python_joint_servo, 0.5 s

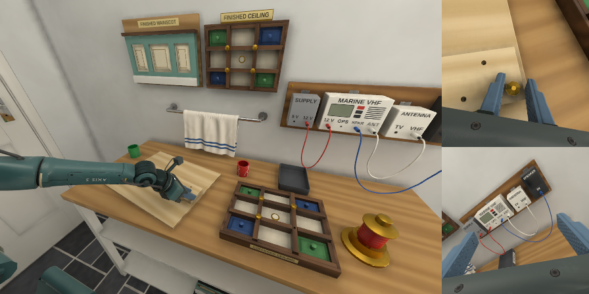R joints -17 53 76 138 -101 68 35, 345 -437 408, 100 4 -7, 1 -92 -40, 110. L joints 99 74 -124 113 -107 29 14, 483 296 41, 53 -33 -78, -53 -85 0, 29. Torso joints 296. Base. Head 21 30. Camera 114 32 500, 81 31 -50, 35 -94 0
right.servo_j([-0.291, 0.922, 1.333, 2.414, -1.755, 1.189, 0.618])
right.gripper.move(0.110)
left.servo_j([1.736, 1.300, -2.161, 1.973, -1.875, 0.499, 0.245])
left.gripper.move(0.029)
torso.move(0.296)
base.move(0.000, 0.000, 0.000)
head.move(0.359, 0.520)

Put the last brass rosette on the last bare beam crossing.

left.servo_j([1.734, 1.301, -2.160, 1.973, -1.875, 0.499, 0.243])
left.gripper.move(0.000)
